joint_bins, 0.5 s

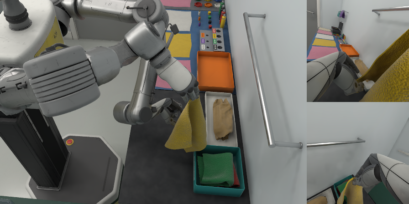R joints 127 58 -112 135 70 -83 164, 604 -145 394, 40 17 -90, 56 -82 9, 0, tips 17 42 136, 18 56 136, 7 49 68, -11 47 60. L joints 104 5 -103 90 -121 103 24, 584 -85 180, 77 -18 -62, -23 -97 0, 18, tips 15 -27 134, 17 -75 135, 7 -47 79, -11 -43 71. Torso joints 702. Base. Camera 525 -720 1036, -5 64 -77, 100 7 0

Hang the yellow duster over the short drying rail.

128 128 128 128 128 128 128 1 128 128 128 128 128 128 128 128 128 128 128 128 126 127 126 123 126 125 125 48 128 130 128 127 127 128 128 128 129 128 128 128 128 128 128 128
